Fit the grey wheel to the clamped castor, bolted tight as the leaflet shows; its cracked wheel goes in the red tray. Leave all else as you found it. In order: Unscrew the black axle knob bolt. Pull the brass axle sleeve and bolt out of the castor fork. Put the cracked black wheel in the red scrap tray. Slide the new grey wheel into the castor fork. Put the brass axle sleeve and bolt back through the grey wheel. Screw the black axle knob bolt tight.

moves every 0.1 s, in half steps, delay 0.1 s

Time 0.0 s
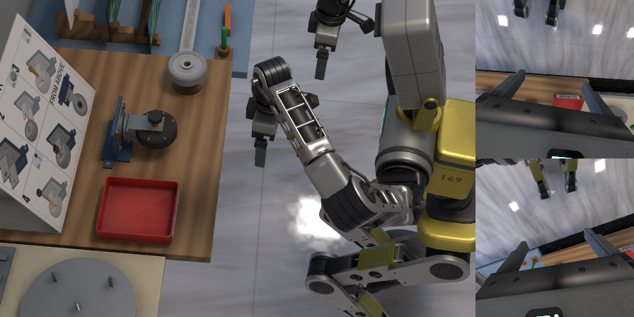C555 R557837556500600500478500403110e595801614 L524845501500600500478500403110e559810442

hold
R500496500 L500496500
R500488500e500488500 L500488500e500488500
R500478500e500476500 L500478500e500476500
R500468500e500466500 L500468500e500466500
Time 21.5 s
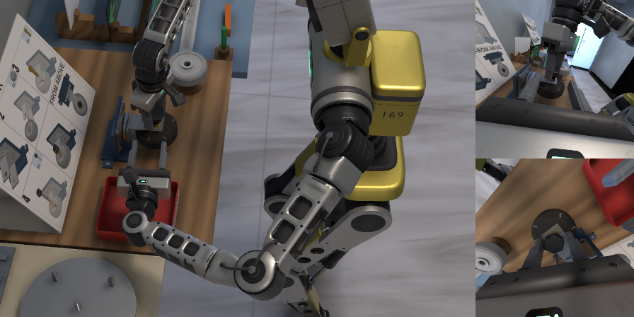C555 R460871536500600500443500418044e490804600 L459862512503500600600500497054e520847423

R501500498500618500500
R500500500500618500500
R500500500500618500500
R500500500500618500500e504480493
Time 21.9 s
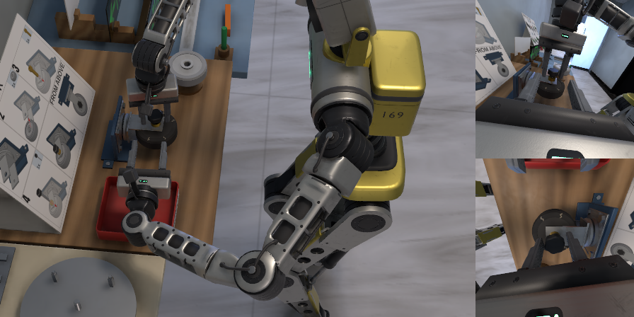C555 R460871536500600500400500494044e491800599 L460862512503500600600500497054e520847423

R500500500500618500500
R500500500500616500500
R500500500500616500500
R500498500500618500500
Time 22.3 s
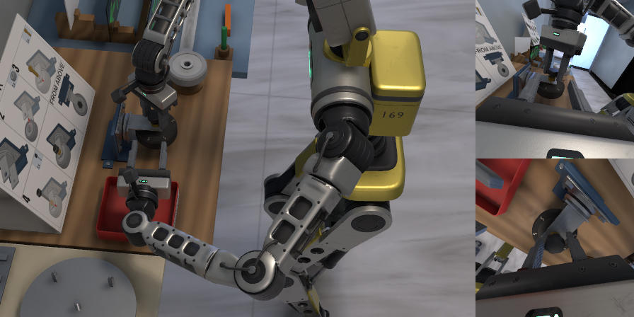C555 R460871536500600500433500574044e491797597 L459862512503500600600500497054e520847423

R500500500500618500500e508476488
R500500500500618500500
R500500500500618500500
R500500500500618500500
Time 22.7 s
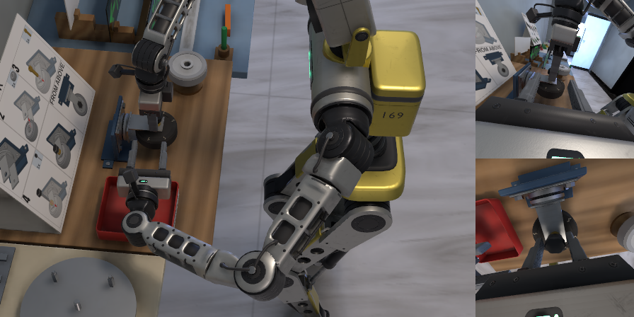C555 R460871536500600500517500599044e493792595 L460862512503500600600500497054e520847423

R500500500500618500500
R500500500501618498500
R500500500501616498500e512472479
R500500500500616500500
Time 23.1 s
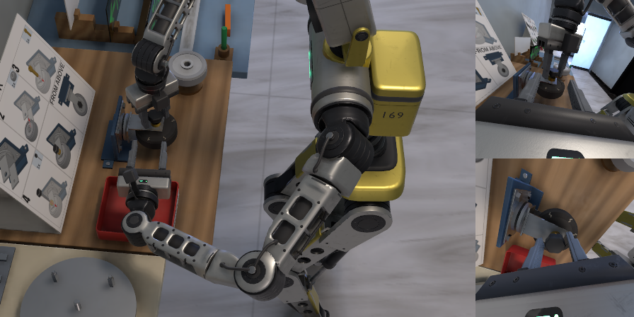C555 R460871536500600500588500548044e494787592 L459862512503500600600500497054e520847423

R500498500500610500500
R500498500500568500500
R500500500500522500500
hold
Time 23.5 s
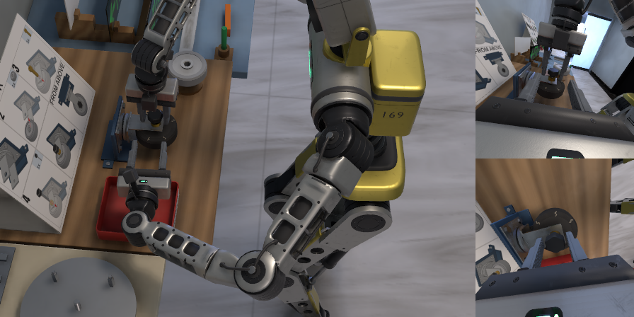C555 R460871536500600500599500487044e497782588 L459862512503500600600500497054e520847423

R500500500500500500500
R500500500
hold
R500500500500492500460
R500500500500450500460
R500500500500406500465
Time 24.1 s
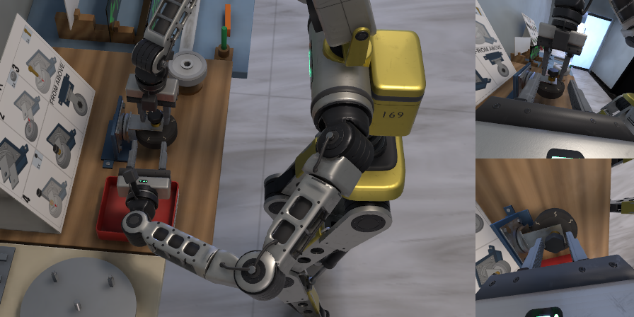C555 R460871536500600500599500489035e497782588 L460862512503500600600500497054e520847423

R500500500500386500500
R499500502500382500500
R497500501500382500500
R497500501500382500500
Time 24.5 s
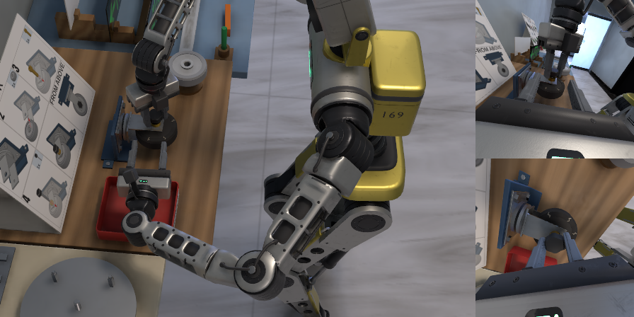C555 R460871536500600500577500563034e494787592 L460862512503500600600500497054e520847423

R498500499500382500500
R498500499500382500500
R498500499500382500500e496516509
R498500499500382500500
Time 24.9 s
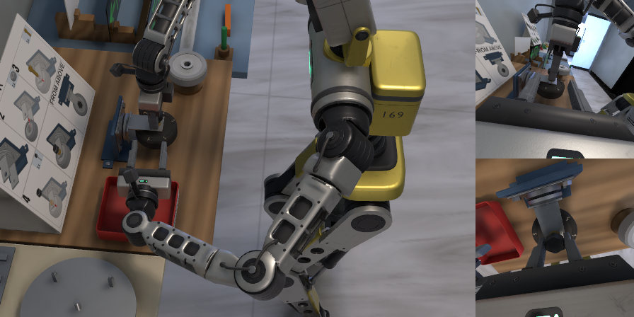C555 R460871536500600500499500600034e492793596 L460862512503500600600500497054e520847423

R498500499500382500500
R498500499500382500500
R498500499500382500500
R498500499498382499500e497514505
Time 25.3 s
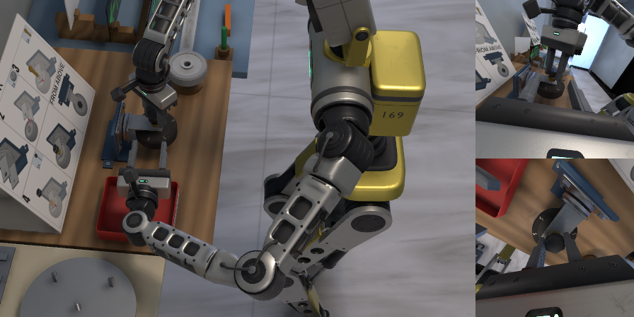C555 R460871536500600500421500561034e491797598 L460862512503500600600500497054e520847423

R499500497498382499500
R499500497500382500500
R499500497498382499500
R499500497498382499500
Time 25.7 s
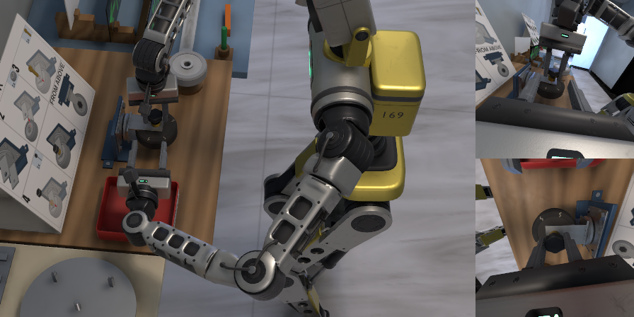C555 R460871536500600501403500476034e491801599 L459862512503500600600500497054e520847423

R499500497500382500500
R499500497498382499500e499508502
R501500498498382499500
R501500498500382500500
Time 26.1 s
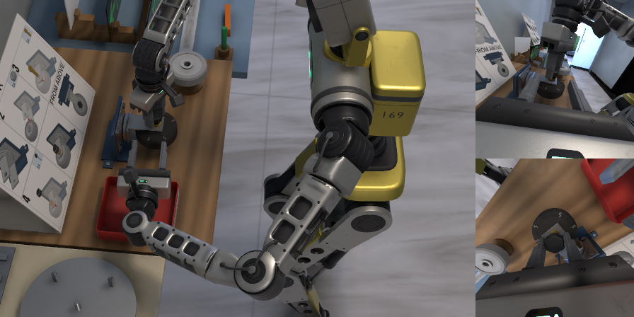C555 R460871536500600500458500409034e490804600 L460862512503500600600500497054e520847423

R501500498500382500500
R501500498500400500510
R500500500500482500500
R500500500500570500500e501490498
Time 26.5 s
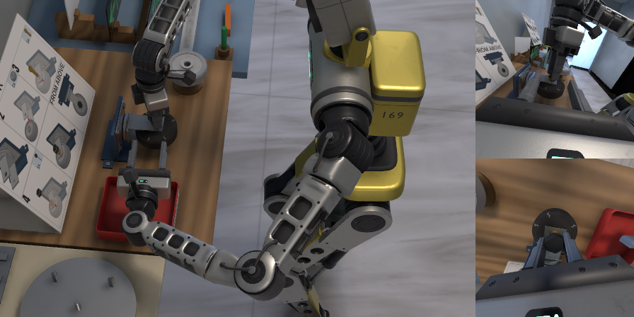C555 R460871536500600500540500409044e490806601 L459862512503500600600500497054e520847423

R500500500500610500500
R500500500500618500500
R500500500500618500500
R500500500500618500500e504482498
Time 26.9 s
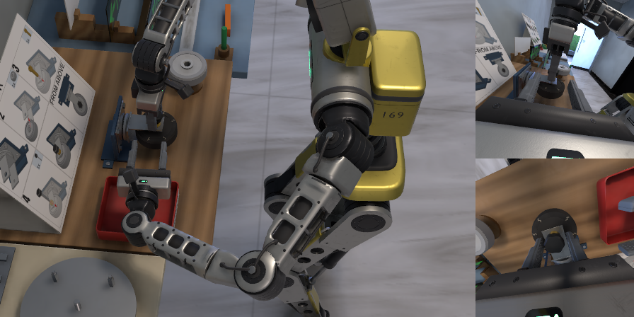C555 R460871536500600500473500404044e490804600 L460862512503500600600500497054e520847423

R500500500500618500500
R500500500500618500500
R500500500500618500500
R500498500500618500500
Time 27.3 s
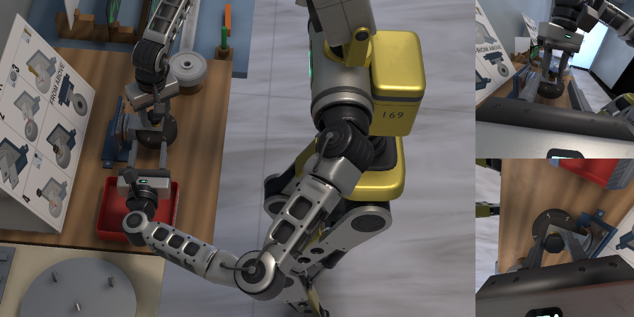C555 R460871536500600500408500461044e490801599 L460862512503500600600500497054e520847423

R500500500500618500500e504480493
R500500500500618500500
R500500500500618500500
R500500500500616500500
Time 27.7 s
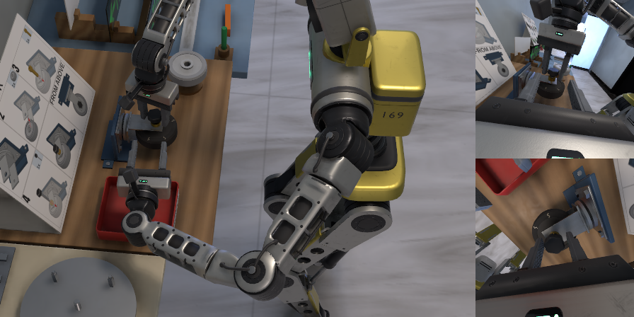C555 R460871536500600500412500548044e491798598 L460862512503500600600500497054e520847423

R500500500500616500500
R501500498500618500500e506476487
R500500500500618500500
R500500500500618500500
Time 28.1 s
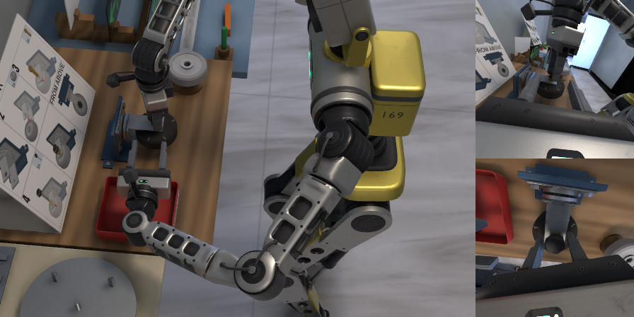C555 R460871536500600500483500599044e492794596 L459862512503500600600500497054e520847423

R500500500500618500500
R500500500501618498500
R500500500501618498500e510474481
R500500500500618500500
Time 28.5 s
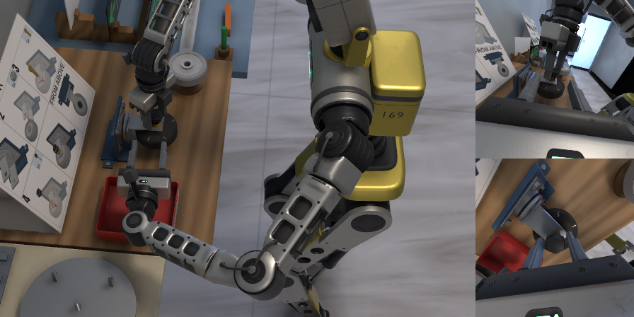C555 R460871536500600500567500574044e494789593 L460862512503500600600500497054e520847423

R500498500500616500500
R500500500500600500460
R500500500500518500460
R502500501500430500461
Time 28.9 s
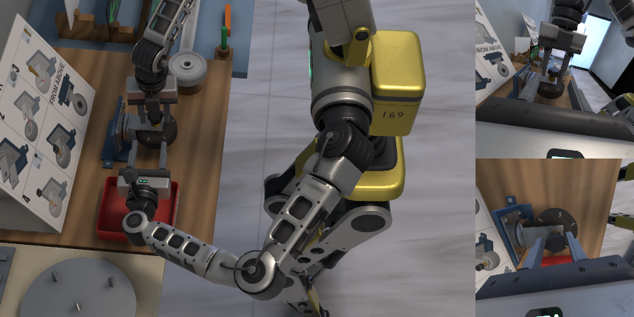C555 R460871536500600500600500499039e496784589 L460862512503500600600500497054e520847423

R499500502500390500500
R499500502500382500500
R497500501500382500500
R497500501500382500500
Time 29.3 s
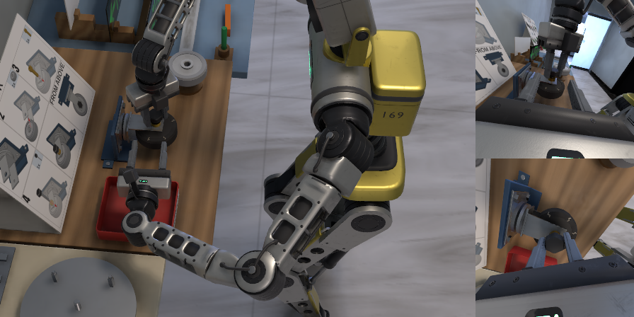C555 R460871536500600500578500563034e494788593 L460862512503500600600500497054e520847423

R497500501500382500500
R497500501500382500500e495516511
R498500499499382502500
R498500499499382502500
